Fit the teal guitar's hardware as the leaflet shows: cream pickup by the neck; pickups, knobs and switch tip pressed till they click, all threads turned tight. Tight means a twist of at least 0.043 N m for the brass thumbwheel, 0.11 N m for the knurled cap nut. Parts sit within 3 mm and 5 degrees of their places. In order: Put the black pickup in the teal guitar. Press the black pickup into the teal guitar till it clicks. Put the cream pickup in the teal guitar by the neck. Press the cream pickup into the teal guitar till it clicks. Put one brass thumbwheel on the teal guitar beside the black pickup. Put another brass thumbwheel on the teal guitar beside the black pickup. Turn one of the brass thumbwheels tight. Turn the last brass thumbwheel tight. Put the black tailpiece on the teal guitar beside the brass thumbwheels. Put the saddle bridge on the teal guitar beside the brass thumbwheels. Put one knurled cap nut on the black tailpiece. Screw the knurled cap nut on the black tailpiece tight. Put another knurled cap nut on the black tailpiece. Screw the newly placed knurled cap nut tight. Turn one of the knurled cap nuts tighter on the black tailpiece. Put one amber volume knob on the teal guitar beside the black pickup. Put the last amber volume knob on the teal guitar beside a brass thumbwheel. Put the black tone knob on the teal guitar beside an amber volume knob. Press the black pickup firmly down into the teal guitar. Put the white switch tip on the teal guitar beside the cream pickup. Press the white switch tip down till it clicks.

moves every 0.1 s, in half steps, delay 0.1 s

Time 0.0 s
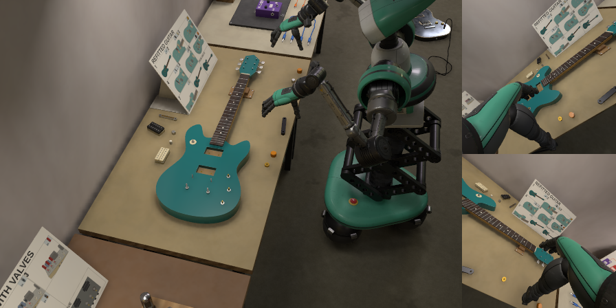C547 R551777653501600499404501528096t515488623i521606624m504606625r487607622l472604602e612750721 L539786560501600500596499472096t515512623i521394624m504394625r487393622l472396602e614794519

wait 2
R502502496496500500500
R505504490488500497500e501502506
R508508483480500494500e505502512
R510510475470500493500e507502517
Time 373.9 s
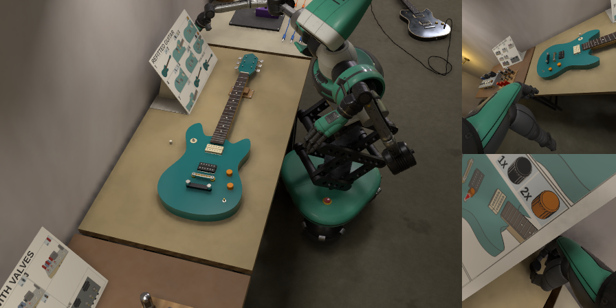C547 R440844750500600500401500485013t515527624i515566625m506543574r490540566l479539559e547789759 L570786524500600500595499531096t515512623i521394624m504394625r487393622l472396602e640806523

Rt500504500i500496500
Rt500501500i500498500
Rt501506498i501494498m500500498r500500498l500500499
Rt501508498i501492498m500500497r500500497l500500497
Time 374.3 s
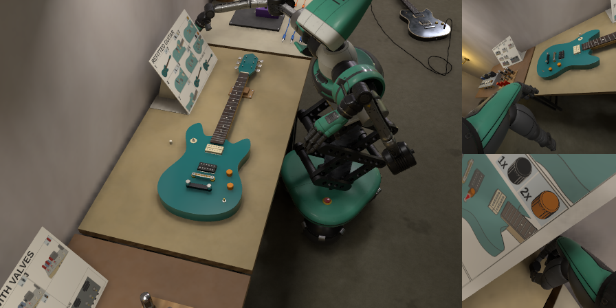C547 R440844750500600500401500485010t515529624i515564626m506543574r490540566l479539559e547789759 L570786524500600501595499531096t515512623i521394624m504394625r487393622l472396602e640806523

Ri501493498m500500497l501500497
Rt500509498i501492498m500500497r500500497
Rm500500497r500500497l501501498
Rm500500497l500500498
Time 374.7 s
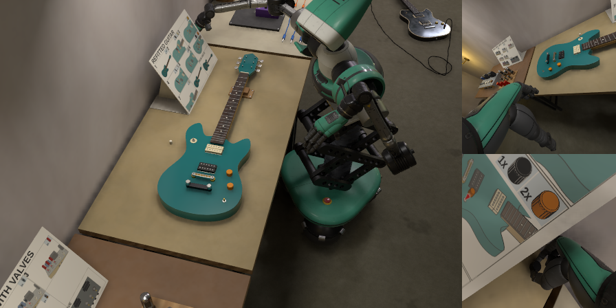C547 R440844750500600500401500485009t515530624i516563625m507543570r490540563l479539556e547789759 L570786524500600501595499531096t515512623i521394624m504394625r487393622l472396602e640806523

Rt501508498m500500497r500500497l500500498
R502496500m500500497l500500498
R502490500m500500497r500501497l500501498
R506480505
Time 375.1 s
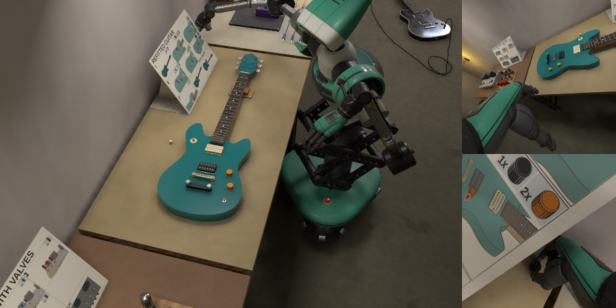C547 R441844750500600500401500485009t515530624i516563625m507544566r491540559l479540553e548789760 L570786524500600501595499531096t515512623i521394624m504394625r487393622l472396602e640806523

R509474509m500501498r499501498l500501498
R513470513
R515468513
R511462509m500501499r500502499l500501499
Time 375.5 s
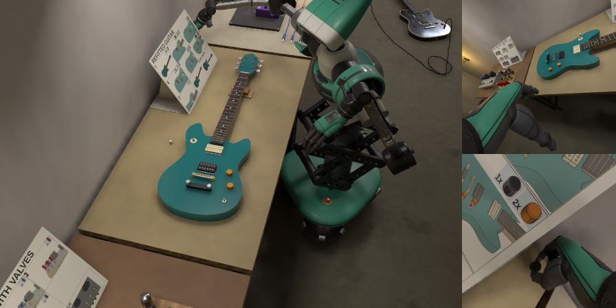C547 R442840751500600500401500485009t515530624i516563625m507544564r490541557l479541551e550788760 L570786524500600501595499531096t515512623i521394624m504394625r487393622l472396602e640806523

R506450505
R504430500
R508406499
R534404497
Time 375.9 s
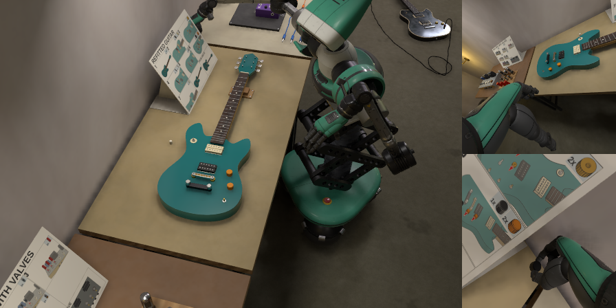C547 R444830753500600500401500485010t515530624i516563625m507545563r490543556l478542551e551787761 L570786524500600500595499531096t515512623i521394624m504394625r487393622l472396602e640806523

R575428495
R611462496e591520534 Le500502500
R629484495498500498500e608532532
R633496492e612538522
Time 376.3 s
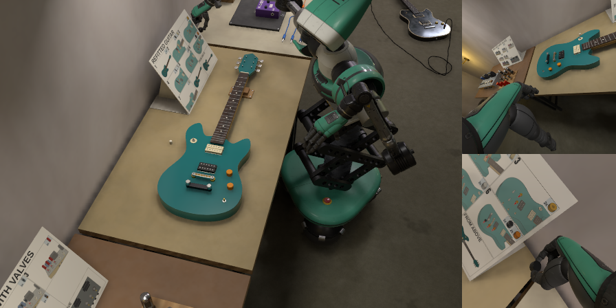C547 R460815752499600501401499485010t515530624i516563625m507545563r490543556l478542551e567790767 L570786524500600501595499531096t515512623i521394624m504394625r487393622l472396602e640806523

R633502492e615534512
R621502473498498498500e602532503
R600500443498494498500e576528499
R563500407498490498500
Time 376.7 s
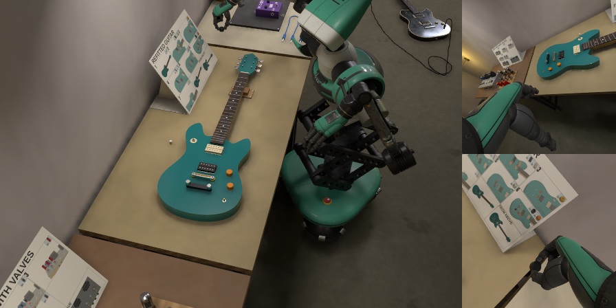C547 R485815748499600501401499485010t515530624i516563625m507545563r490543556l478542551e587797768 L570786524500600501595499531096t515512623i521394624m504394625r487393622l472396602e640806523

R522500384498486498500
R496504369498484498500
R484500364500482498500e433480504
R484500366500484500500e420482499
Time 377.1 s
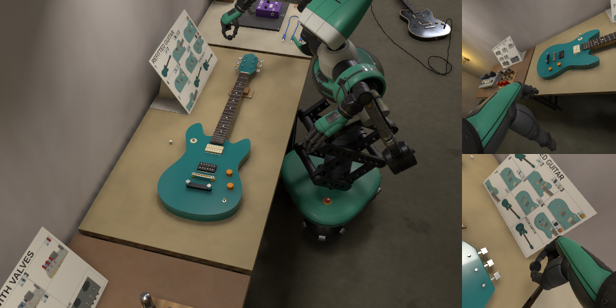C547 R490815728499600500403500477010t515530624i516563625m507545563r490543556l478542551e585795768 L570786524500600501595499531096t515512623i521394624m504394625r487393622l472396602e640806523

R486500366498484500500
R486498368498484500500
R486500366498484500500
R486500368500484500500
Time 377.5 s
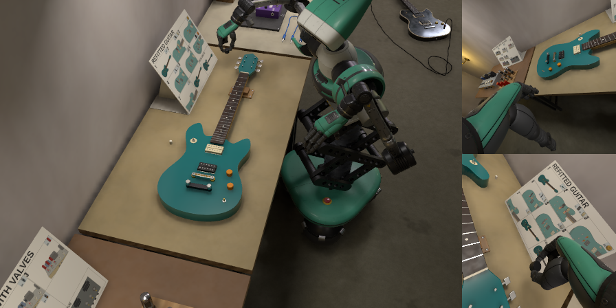C547 R486815698500600501406500465010t515530624i516563625m507545563r490543556l478542551e562788766 L570786524500600500595500531096t515512623i521394624m504394625r487393622l472396602e640806523

R487500372500484500500
R488498386500486502500
R490500411498490502500
R494500435498494502500
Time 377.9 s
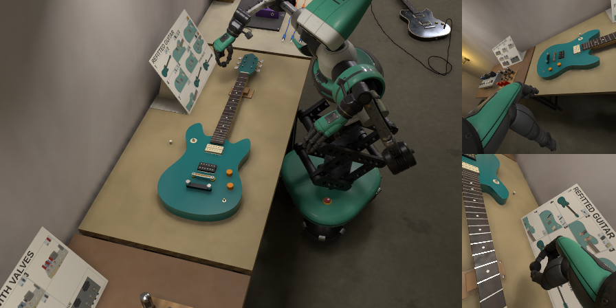C547 R484815674500600501411501455010t515530624i516563625m507545563r490543556l478542551e544783757 L570786524500600500595499531096t515512623i521394624m504394625r487393622l472396602e640806523

R496498453498494500500
R497498470t502508498e479488486
hold
R500498498500500502500
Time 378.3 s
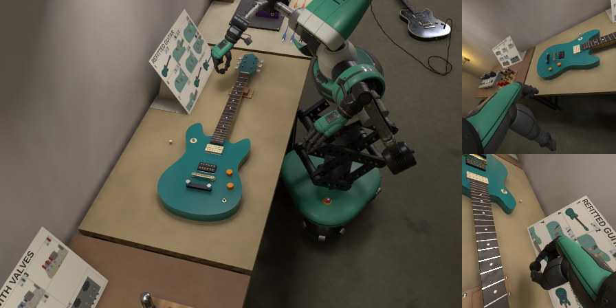C547 R483815666501600500412501452010t515530624i516563625m507545563r490543556l478542551e539782754 L570786524500600500595499531096t515512623i521394624m504394625r487393622l472396602e640806523

hold
hold
R500500500
B504507505
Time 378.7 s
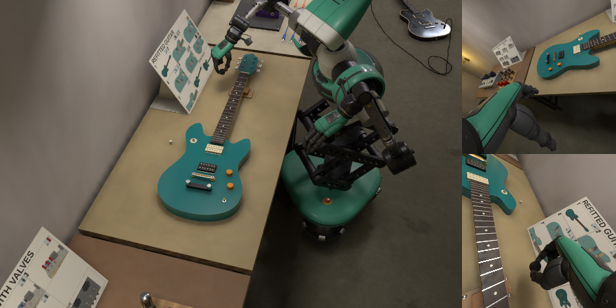C547 R483815665500600500412500452010t516530624i516563625m507545563r490543556l478542551e539781753 L570786524500600500595500531096t515512623i521394624m504394625r487393622l472396602e640806523

B510518512
B516532521
B521543529
B525553535
